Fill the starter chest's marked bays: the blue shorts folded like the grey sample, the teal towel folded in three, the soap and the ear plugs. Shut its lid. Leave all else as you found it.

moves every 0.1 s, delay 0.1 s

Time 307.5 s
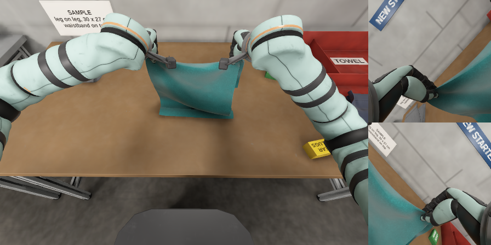C557 R539571357500593537498463593000t513528605i518541605m503541605e597579293 L483570357500593538497538407000t513471605i518459605m504457606e413558300 E500549

R500480518506500500500 L500480518505500500500
R500481519505500500500 L500481519505500500500
R500482520505500500500e498486507 L500483520505500500500
R500483520505500500500 L499483520505500500500
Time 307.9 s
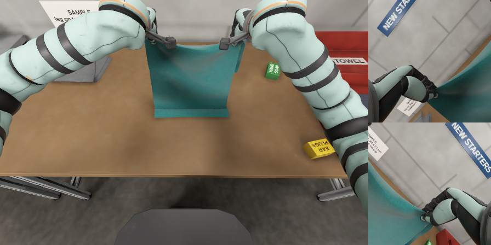C557 R539563366500590544498456590000t513528605i518541605m503541605e595574297 L483562366499590544497544410000t513471605i518459605m504457606e415555301 E500549

R500484521505500500500 L499483521505500500500
R500484522505500500500 L500485521505500500500
R500484523505500500500 L500485522505500500500
R500486522505500500500 L500486522505500500500
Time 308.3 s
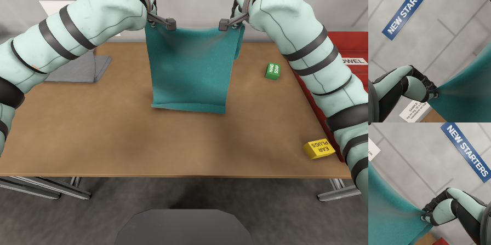C557 R539556377500587550498451587000t513529605i518541605m503541605e592568300 L483556377499587550497550413000t513471605i518459605m504457606e418552303 E500549

R499488520505500500500 L500488520505500500500
R499490517504500500500 L500490517504501500500
R500492512503500501500 L500492512503501499500e505494502
R500494508503499500500 L499494508503500499500
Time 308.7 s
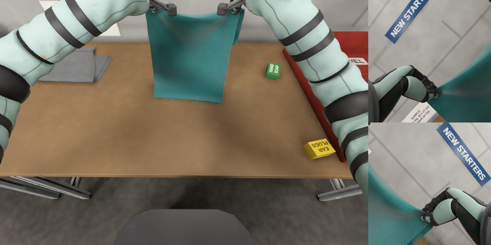C557 R539552386500584554498446584000t513529605i518541605m503541606e590565302 L483552386499584555497555416000t513471605i518459605m504457606e421550304 E500549

R500496503 L499496503
R500498500501500500500
hold
hold
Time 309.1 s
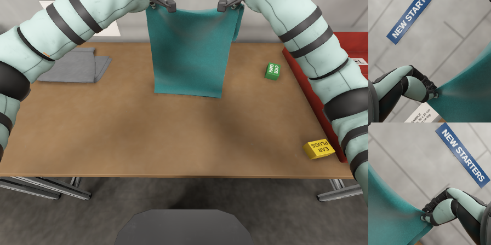C557 R539551388500583556498444583000t513529605i518541605m503541606e590565302 L482551388500583556497556417000t513471605i518459605m504457606e421550304 E500549

hold
R500498498
hold
L500498498
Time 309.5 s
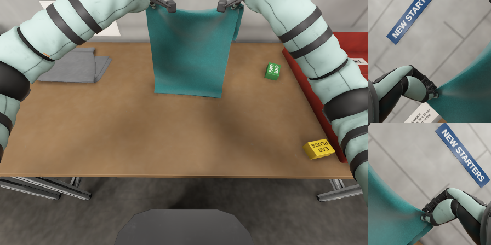C557 R539551388500583556498444583000t513529605i518541605m503541606e590565302 L482551388500583556497556417000t513471605i518459605m504457606e421550304 E500549

hold
hold
Li496527483
hold
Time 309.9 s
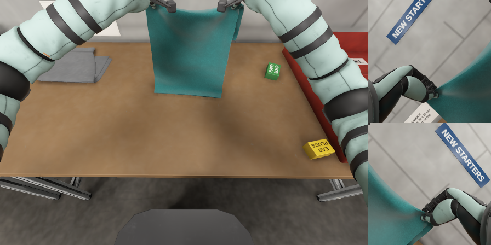C557 R539551388500583556498444583000t513529605i518541605m503541606e590565302 L482551388500583556497556417000t513471605i518459605m504457606e421550304 E500549

hold
hold
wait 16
R500493500 L499494501
R500487503501500500500 L499490504501500500500
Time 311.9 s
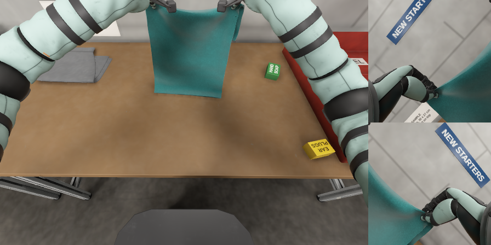C557 R539551388500583556498444583000t513529605i518541605m503541606e590564302 L482551388500583556497556417000t513471605i518459605m504457606e422549304 E500549

R500483506502500500500 L499486507503500500500
R501480508503500500500 L498483510504500500500
R501480511504500500500 L499483513504500500500
R501481514504500500500 L499484516504500500500
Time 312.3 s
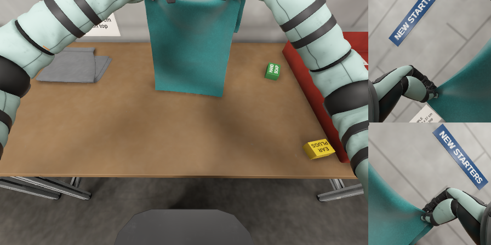C557 R539544392500581558498442581000t513529605i518542605m503541606e587559304 L482545392500580559497559420000t513471605i518459605m504457606e424546305 E500549

R500484517504500500500 L500486519504500500500
R500487519505500501500 L499489522505500500500
R500489521506500500500 L500491520506500500500
R500492521506500500500 L500495516505500500500
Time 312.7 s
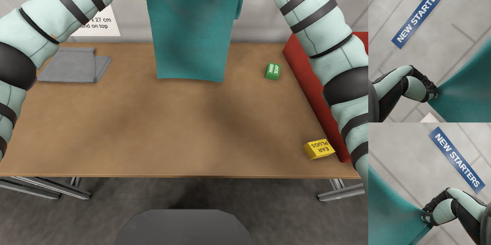C557 R540538401499578563498437578000t513529605i518542605m503541606e583554306 L482540402500577564497564423000t513471605i518459605m504457606e430544307 E500549

R500502513 L500505507
R499511502 L499514497500500500500
R500514491499500500500e507510497 L499516488498500500500e492508499
R500513482497500500500e510510496 L500514481497500500500
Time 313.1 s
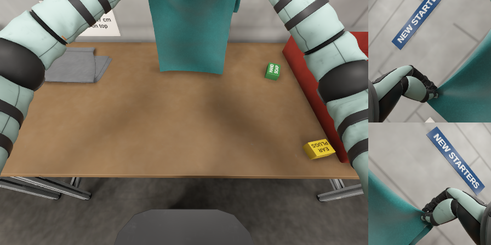C557 R539540405499576566498434576000t513529605i518542605m503541606e583556306 L482544404500576565497565424000t513471605i518459605m504457606e429546306 E500549

R500513477496500500500 L500512477497500500500
R500512476496500500500 L500511477496500500500
R500513477495500500500 L500512478495500500500
R500513479495500500500 L499513480495500500500
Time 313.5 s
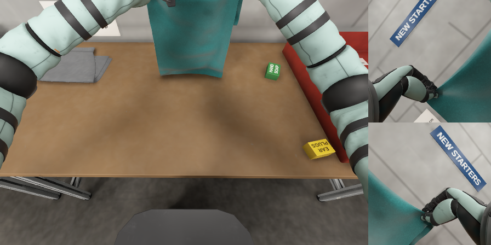C557 R540547396500579561498439579000t513529605i518542605m503541606e588562304 L482550395500579562497561421000t513471605i518459605m504457606e423550305 E500549

R500514480495500500500 L500513481495500501500
R500514480494500500500 L501513481494500501500
R500513481494500500500 L500513481494500500500
R500514481495500500500 L500513481495500500500
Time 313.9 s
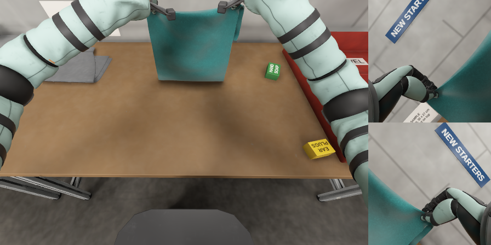C557 R540554387499584555498445584000t513529605i518541605m503541606e590567301 L482557387499583555497555417000t513471605i518459605m504457606e420554303 E500549

R500515481495500500500 L500514482496500500500
R500515482495500500500 L500514483496500500500
R500515482495500500500e506508495 L500515483495500500500e495504497
R500515482495500500500 L500515482495500500500
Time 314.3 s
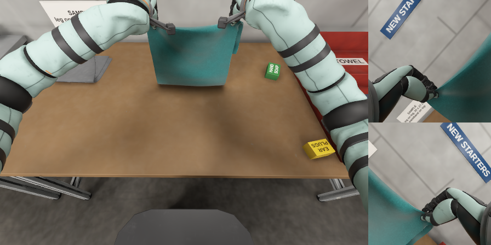C557 R540561379499587549498451587000t513529605i518541605m503541606e593572298 L482564379500587550497550413000t513471605i518459605m504457606e417557302 E500549

R500516482496500500500 L500514482495500500500
R500516482495500500500 L499515483495500500500
R499516482495500500500 L500515483496500500500
R499516482495500499500 L500515483496500500500
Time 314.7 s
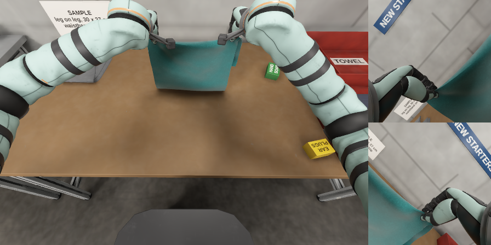C557 R540569372499590543498457590000t513529605i518541605m503541605e595577295 L482571372500590544497544410000t513471605i518459605m504457606e415561300 E500549

R500516482495500499500 L500515483495500500500
R500515483495500500500 L500516483495500500500
R500516483495500500500 L500515483495500500500
R500516482496500500500 L500515483495500500500
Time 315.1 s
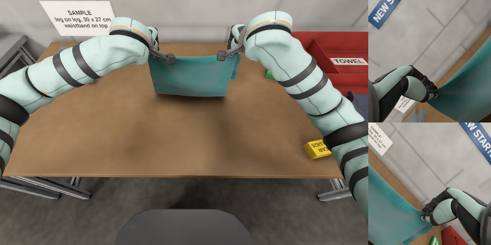C557 R540577364500593536498464593000t513529605i518541605m503541605e597582292 L482579365500593538497538407000t513471605i518459605m504457606e413564299 E500549

R500515482496500500500 L500514483496500500500
R500515482495500500500 L500515483496500500500
R500516482495500500500 L500515483495500500500e497505497
R500516482496500500500 L500515483495500500500
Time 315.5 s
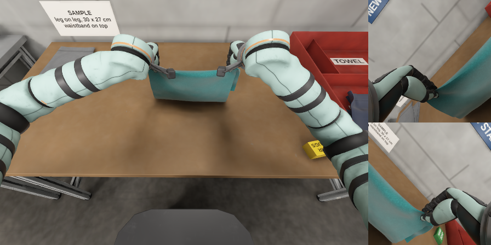C557 R540585356500595530498470595000t513529605i518541605m503541605e598586288 L482586357500595532497532405000t513471605i518459605m504457606e412568297 E500549

R500516482496500500500 L500515483496500501500
R500515482496500500500e504506493 L500514483496500501500
R499515482496500500500 L500515482495500500500
R500516482496500500500 L500515483495500500500
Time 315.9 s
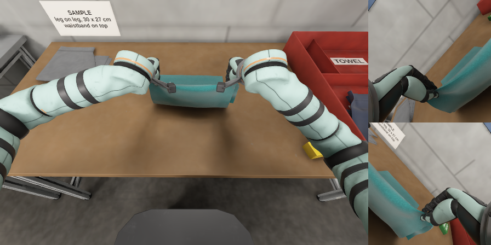C557 R540592349499597525498475597000t513528605i518541605m503541605e600590284 L482594350500597525497525403000t513471605i518459605m504457606e410571295 E500549

R500515482495500500500 L500515483496500500500
R500515482495500499500 L500515483496500500500
R500516482496500499500 L500515483495500500500
R500516483496500500500 L499515483495500500500
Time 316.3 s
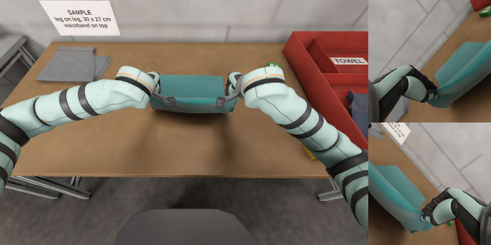C557 R540600341500598519497481598000t513528605i518541605m503541605e601594280 L482601343500598519497519402000t513471605i518459605m504457606e410575293 E500549

R500516483496500500500 L500514482496500500500
R500516482496500500500 L500515483496500500500
R500515482496500500500 L500515483496500500500
R500515482497500500500 L500515483497500500500
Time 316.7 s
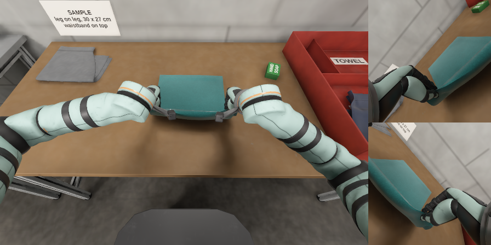C557 R540608333500599513498487599000t513528605i518541605m503541605e603598274 L482608335500599513497513401000t513471605i518459605m504457606e409579290 E500549

R500516482497500500500 L500515483497500500500e498506495
R500516482497500500500 L500516482497500500500
R500516482496500500500 L500515483497500500500
R500516482496500500500 L500515483497500500500
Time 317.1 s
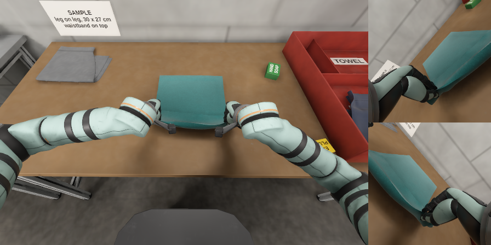C557 R540616326500600508498491600000t513528605i518541605m503541605e604602268 L482616328500600508497508400000t513471605i518459605m504458606e408583287 E500549

R500516482497500500500 L500515483497500500500
R500515483497500500500 L500515483496500500500
R500513484497500499500 L500512484496500500500
R500511486497500500500 L500510487497500500500
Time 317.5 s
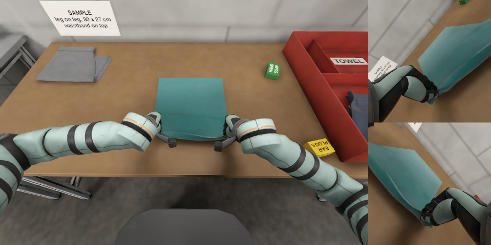C557 R540622319500600504498496600000t513528605i518541605m503541605e605604264 L482622321500600504497504400000t513471605i518459605m504458606e408586285 E500549

R500508490497500500500e502500496 L500508490498500500500
R500506493 L500505492498500500500
R499502496499500500500 L500502496
hold
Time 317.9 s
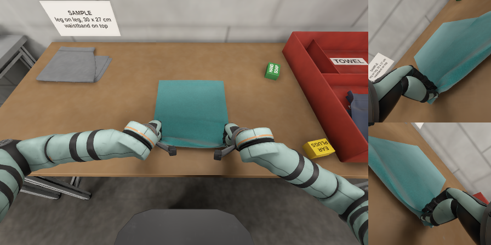C557 R540627314500600501498499600000t513528605i518541605m503541605e606605260 L482627317500600500497500400000t513471605i518459605m504458606e407589283 E500549

hold
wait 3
L500498500
hold
hold
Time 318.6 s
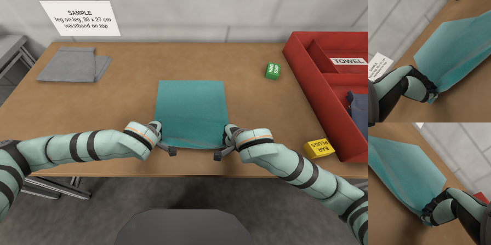C557 R540627314500600500497500600000t513528605i518541605m503541605e606605261 L482627317500600500497500400000t513471605i518459605m504458606e408589283 E500549

Ri495472482
hold
Rt506541476m502487492 Lt506458475i496526484
R500498499t504531485i497483490m501495496 L500498499t503469485i498516491m500506495
R500497499t501507497i499505500m500511500 L500497499t501494496i500493500m500490499
Rt500488500i500520501m500518501 L500497499t500512499i500480500m500479500
R500497499t500484500i499520500m500521500 L499497499t500517499i500480500
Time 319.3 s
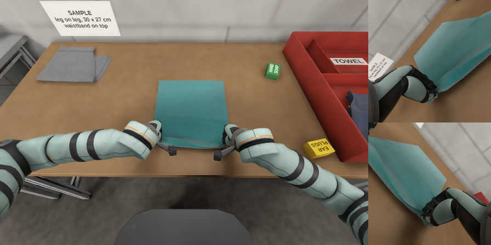C557 R540627314500600500497500600007t513529604i518548606m503550605e606605261 L482626317500600500497500400007t513470604i518452605m503449605e408589283 E500549

R500497499t500482500i499520499m500516500 L499497499t500519500i499480499m500484500
R500497499t500492500i500509499m500508500 L500497499t500509500i500491500m500494500
R500497499t500498500i500503500m500502500 L500497499t500502500i500497500m500499500
R500497499i500499500 L500497499i500501500
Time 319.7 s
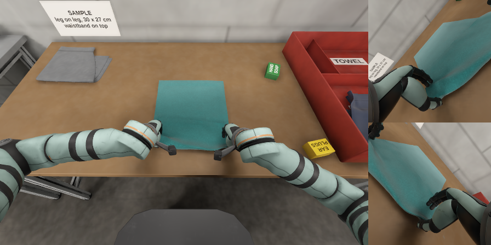C557 R540626314500600500498500600039t513513605i518565605m503565605e606605261 L482626317500600500497500400040t513487604i518434605m503435605e407589283 E500549

R500497499
Ri500499500 L500498499i500501500
hold
hold
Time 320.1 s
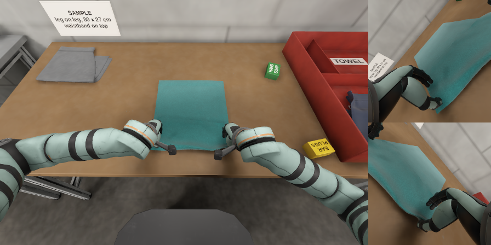C557 R540625314500600500497500600038t513514605i518564605m503564605e606605261 L482625317500600500497500400037t513486604i518436605m503436605e407588283 E500549

hold
R500493500 L500493500
R500487501 L500487500
R500485502 L500485502
R500485505 L500485505
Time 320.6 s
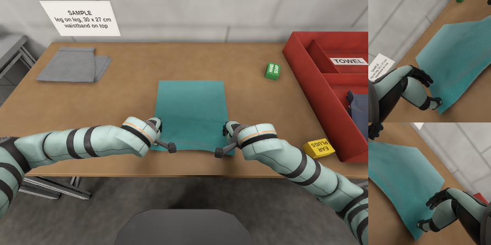C557 R540621315500600500497500600038t513514605i518564605m503564605e605605263 L482621318500600500497500400037t513486604i518436605m503436605e408587285 E500549

R499487510 L500487509
R499490516 L499490514
R499493521 L499493520
R499495525 L499494524e501490507
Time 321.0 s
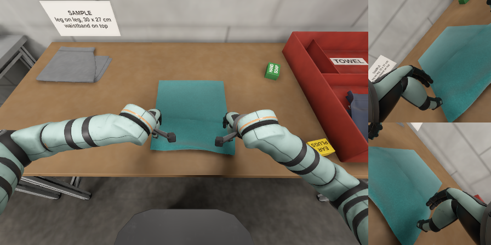C557 R540618322500600500497500600038t513514605i518564605m503564605e603603269 L482617324500600500497500400037t513486604i518436605m503436605e408584288 E500549

R499495527 L499495525
R498496527 L499496525
R499497525 L499498524
R499498524 L499499524
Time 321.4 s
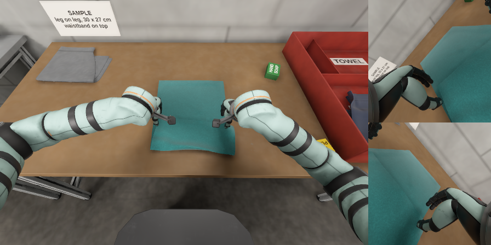C557 R539617334500600499497501600037t513514605i518564605m503564605e600600275 L482617336500600499497499400037t513486604i518436605m503436605e410580290 E500549

R499500525 L500500524
R499501526 L500501524
R499502525 L499502524
R499503524 L499504522
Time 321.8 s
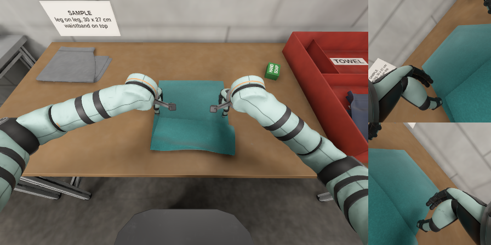C557 R539618346500600499497501600037t513514605i518564605m503564605e597597280 L481618347500600499497499400037t513486604i518436605m503436605e413580292 E500549

R499504522 L500505520
R499505520 L500505519
R500507517 L500507515
R500510513 L500510512
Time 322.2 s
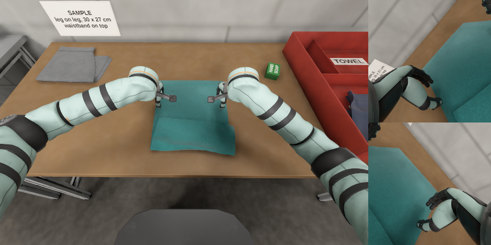C557 R539621355500600499497501600037t513514605i518564605m503564605e594595284 L481621356500600499497499400037t513486604i518436605m503436605e416580294 E500549

R500512509 L500513508
R500514506 L500514506
R500512504 L500511504
R500509502 L500507502
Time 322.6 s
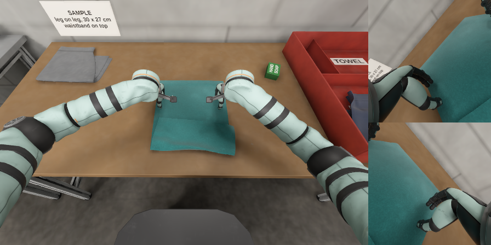C557 R538627359500600500497500600037t513514605i518564605m503564605e592596284 L481627359500600500497500400037t513486604i518436605m503436605e418582294 E500549

R500504500 L500503500
L499500499
hold
hold
R500502499 L500502498
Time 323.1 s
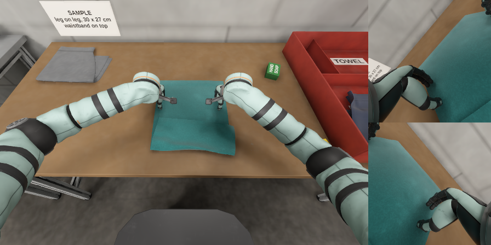C557 R538629359500600500497500600037t513514605i518564605m503564605e592597284 L481629360500600500497500400037t513486604i518436605m503436605e418583293 E500549

R500505499 L501505498
R501506498 L501506498
R501506498 L500506498
L500503498
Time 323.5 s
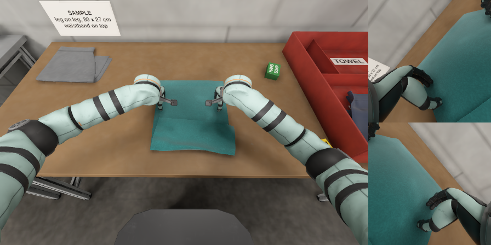C557 R539631359500600500497500600037t513514605i518564605m503564605e592597283 L481631359500600500497500400037t513486604i518436605m503436605e419584293 E500549

R500500499
hold
hold
Rt500505500i500495500m500495500 Lt500496500i500505500m500505500
L500499499
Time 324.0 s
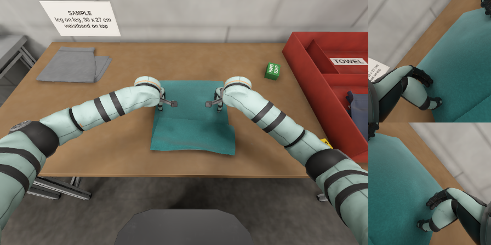C557 R539632359500600500497500600037t513514605i518564605m503564605e592597283 L481632359500600500497500400037t513485604i518436605m503436605e419584293 E500549

R500499499t500505500i500495500m500495500 Li500505500m500505500
Rt500505500i500495500m500495500 Lt500496500i500505500m500505500
Rt500505500i500495500m500495500 Li500505500m500505500
Rt500505500i500495500m500495500 Lt500496500i500505500m500505500
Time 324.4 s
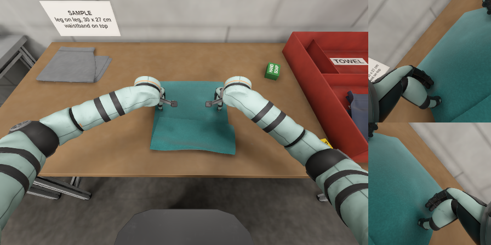C557 R539632359500600500497500600026t513519605i518558605m503558605e592597283 L481632359500600500497500400027t513482604i518442605m503442605e419584293 E500549

Rt500506500i500494500m500495500 Li500505500m500505500
Rt500506500i500494500m500495500 Lt500496500i500505500m500505500
Rt500506500i500494500m500495500 Lt500496500i500505500m500505500
Rt500507500i500494500m500495500 Lt500496500i500506500m500505500
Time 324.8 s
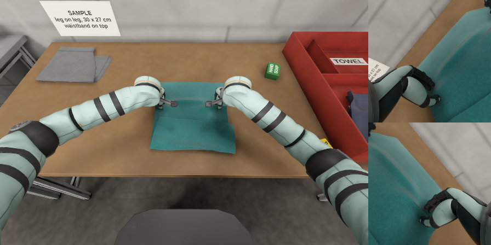C557 R539632359500600500497500600015t513524605i518552606m503553605e592597283 L481632359500600500497500400018t513479604i518447606m503448605e419584293 E500549

Rt500507500i500493500m500494500 Lt500496500i500506500m500505500
Rt500507500i500493500m500494500 Lt499495500i500507499m500505500
Rt500507499i500492498m500494499 Li500507499m500505500
Rt500509499i500491497m500494499 L500500499t499495500i500507499m500505500
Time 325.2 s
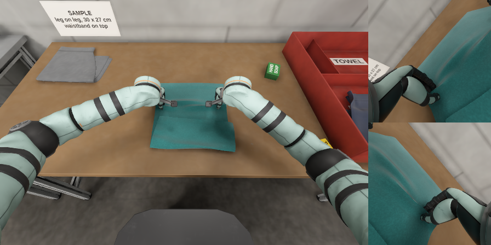C557 R539631359500600500497500600004t513530606i518546607m503546606e592597283 L481632359500600500497500400008t513474604i518454606m504454605e419584293 E500549

Rt500504499i500495499m500494500 Lt500495500m500505500
Rm500494500 Lt500494500i500506499m500505500
Rt501514496i499492497m501497498 Lt500496500
Rt503530488i497483492m501493495 Lt502482494i498512495m500506497
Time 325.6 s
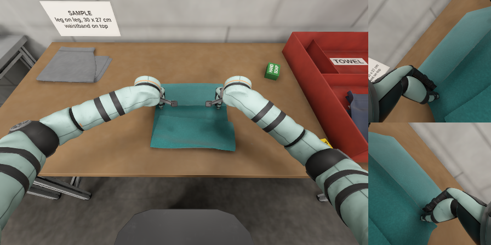C557 R539631359500600500497500600001t513528606i518543606m503542606e592597283 L481632359500600500497500400003t513473605i518457606m503458606e419584293 E500549

Rt505543477i496474485m501489492 Lt504467484i497522489m501511493
Rt506546472i495472482m501486491 Lt506458474i496528482m502515490
Ri495471482 Lt507459475
Li497527483
